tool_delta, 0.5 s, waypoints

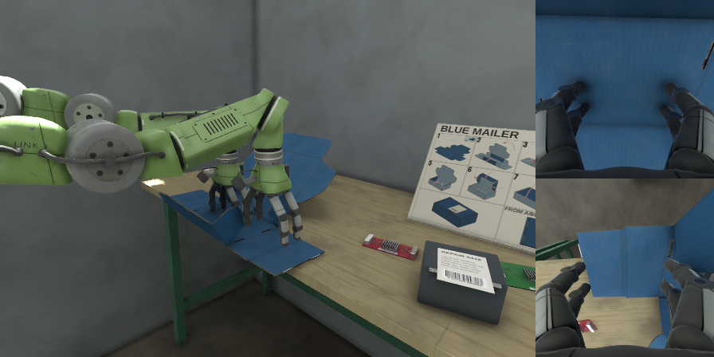R 11 302 648, 5 100 4, -64 0 77, 110, tips 18 -63 147, 18 63 147, -18 63 146, -18 -62 147. L -104 349 841, 3 100 2, -64 0 77, 110, tips 19 63 146, 18 -63 147, -18 -63 147, -18 63 146. Base. Camera 1165, 0 28 96, 100 -1 0

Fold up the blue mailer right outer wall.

R544471505507470523499t500501500i500500500m500501500r500500500 L505501513495500499498t499500501i500501501m500500500r500499501 B499500500
